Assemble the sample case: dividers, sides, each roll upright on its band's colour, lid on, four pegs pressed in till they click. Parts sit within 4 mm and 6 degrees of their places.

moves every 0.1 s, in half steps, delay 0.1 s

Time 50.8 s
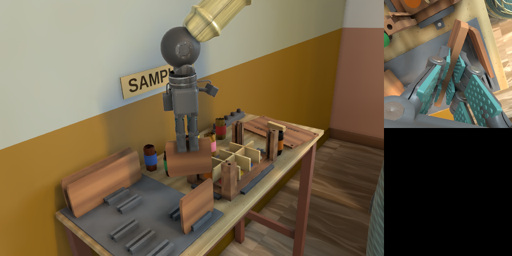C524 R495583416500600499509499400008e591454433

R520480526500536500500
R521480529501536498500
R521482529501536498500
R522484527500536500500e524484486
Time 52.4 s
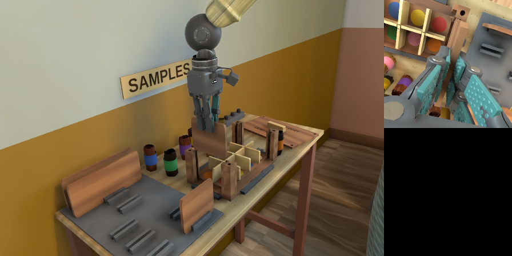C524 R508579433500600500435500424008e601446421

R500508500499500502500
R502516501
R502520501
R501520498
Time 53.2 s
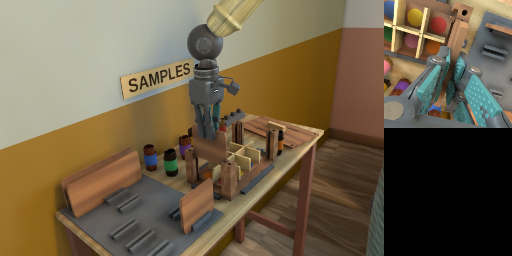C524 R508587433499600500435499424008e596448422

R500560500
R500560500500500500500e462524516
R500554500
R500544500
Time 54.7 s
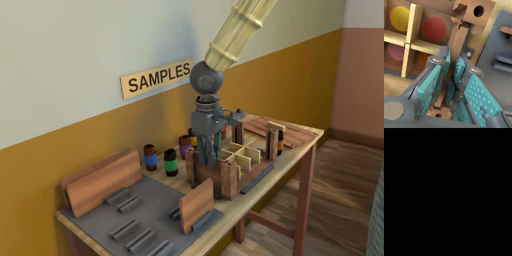C524 R508606433499600500435499424010e584455425

R500500500500500500528
hold
hold
R500488500
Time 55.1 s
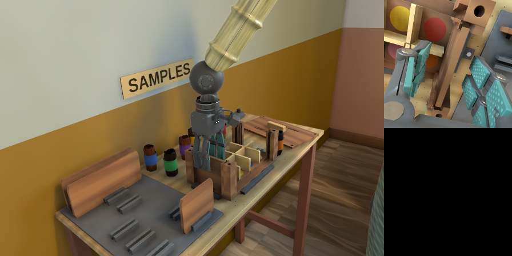C524 R508606433499600499435499424056e584455425

R500470500
R500460497500494500500
R499462492500484500500
R497472488500474500500
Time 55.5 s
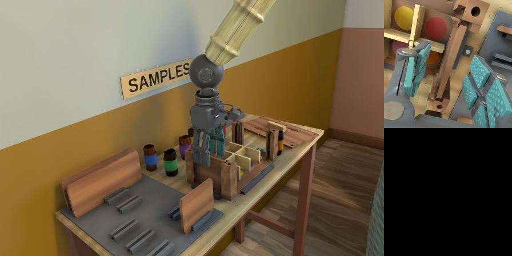C524 R508601433499600500437499423056e588453425

R496480482500468500500
R496486476500466500500
R495488474500464500500
R494490472500464500500
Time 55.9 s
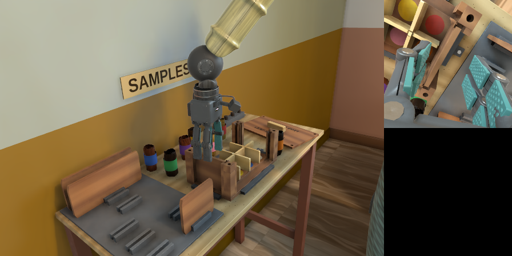C524 R507596429499600500458499409056e592452428

R494492472500464500500
R495494471500464500500
R495496471500464500500e502508524
R495496471500464500500
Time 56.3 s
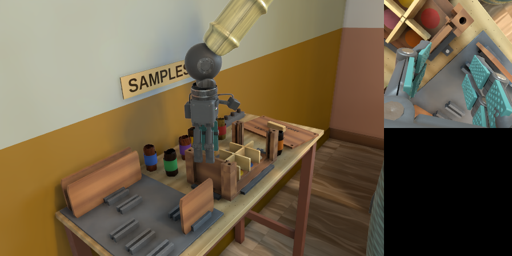C524 R506594424500600500481500402056e593453430

R494496472500464500500
R493496469500464500500
R493496469500464500500
R494498472500464500500
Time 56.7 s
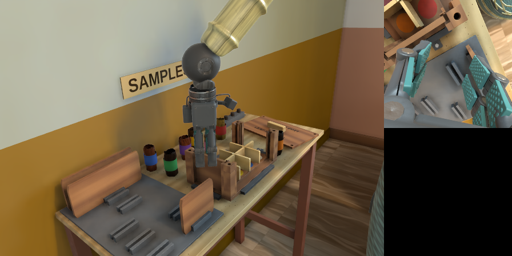C524 R505593417500600500508500400056e593454434

R494498472498464499500
R495496471500464500500
R495496471500464500500
R495498471500464500500
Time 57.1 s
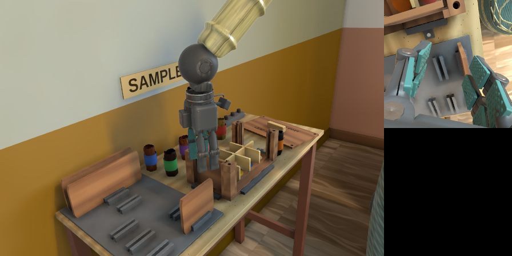C524 R504592411500600500537500407056e591457437

R494498472500464500500
R494498472500464500500e491516521
R493498469500464500500
R495498471500464500500
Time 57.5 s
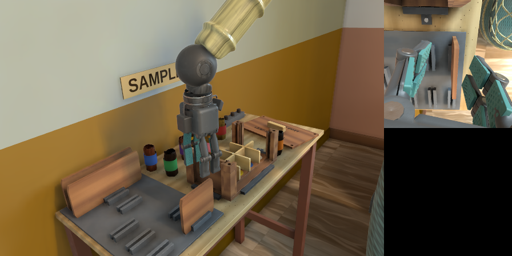C524 R503592405500600500558500419056e590459440

R495498471500466500500
R496498479500474500500
R499500489
R500500497
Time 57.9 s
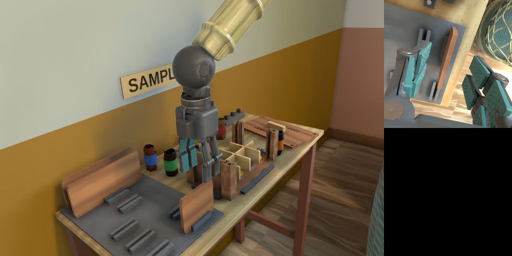C524 R501592399500600500576500435056e587461442

hold
hold
R495514494500500500474
R490532490
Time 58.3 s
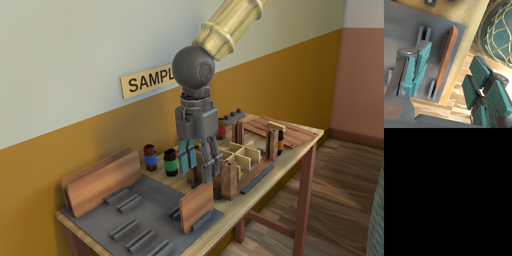C524 R501593399500600500577500436056e586462442

R487550487
R490556490
R496552492e465522496
R500540497499502502500e476518502
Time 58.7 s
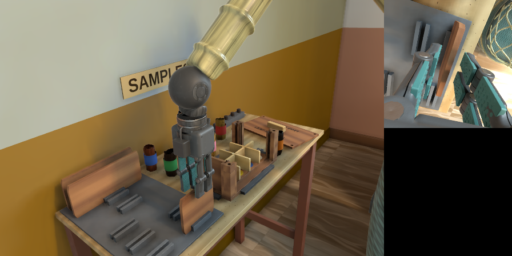C524 R499604397500600500577500436030e578466440

R500522500e487508500
R501506498500500500500e496502499
Re500500497
hold
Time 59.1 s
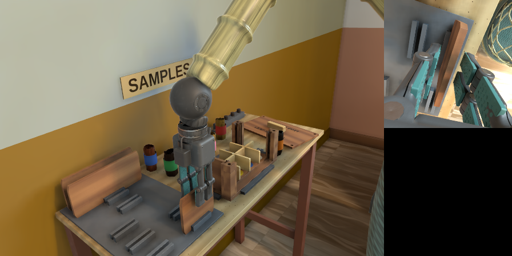C524 R499606396500600500576500435030e576467440

R499500502500500500477
hold
R500500500
hold
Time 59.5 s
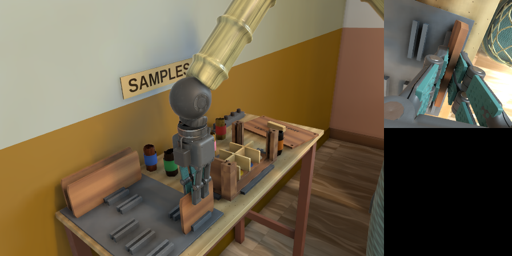C524 R499607397500600500576500435008e576467439

R501496498500500500497
R500478500500502500500
R500454500500506500500
R502430501500518500500
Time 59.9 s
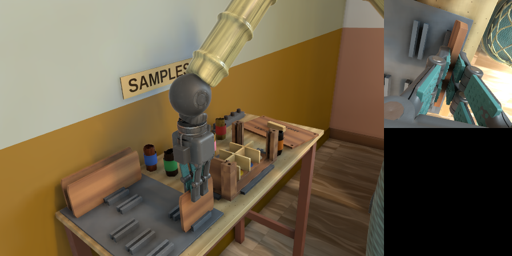C524 R499602397500600500575500434008e579465439

R504416505500528500500
R511414519500534500500
R520420533500536500500e568464500
R529434550500538500500e573470511
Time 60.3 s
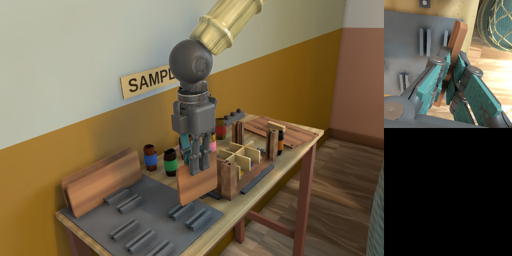C524 R501584400500600500557500418008e592456437

R538450565498538499500e571476512
R544470574498538499500e567480511
R546484578501536498500e563484511
R546490578501536498500
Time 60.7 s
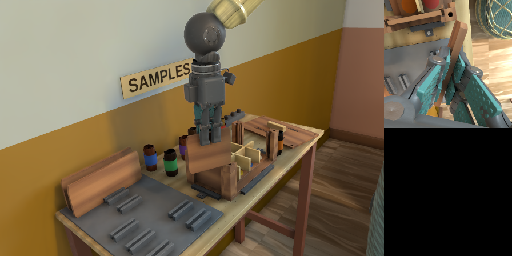C524 R509577413500600499536499407008e604452440

R546492578501536498500
R547494580501536498500
R547494580501538498500
R546492581500538500500e552494508
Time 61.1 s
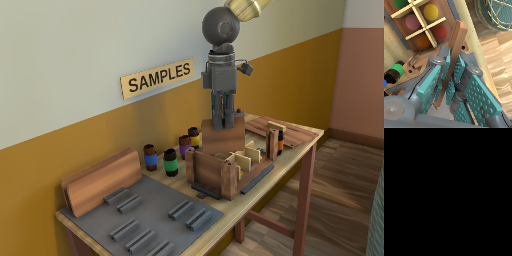C524 R520575433500600499505499400008e619449442

R546492581500536500500e551496509
R549494581501536498500e546496506
R547494580501536498500e543494500
R546492578501536498500e538494499
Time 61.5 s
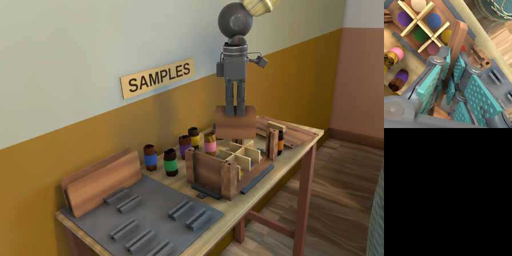C524 R530574450500600499478498402008e630449444

R546492581501538498500e537494498
R546494581501538498500e534496499
R547496580503536500500e530498498
R546502578503536500500e523500500
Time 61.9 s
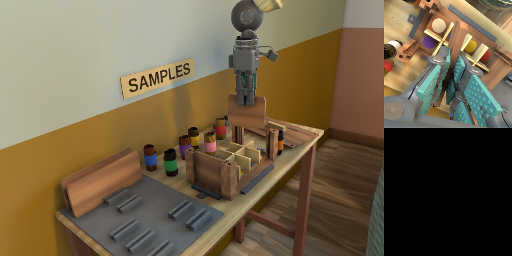C524 R541573468500600499452499412008e638448445

R542512573501534498500e512502504
R528528552501526498500e495504506
R515536527501516498500
R504526508
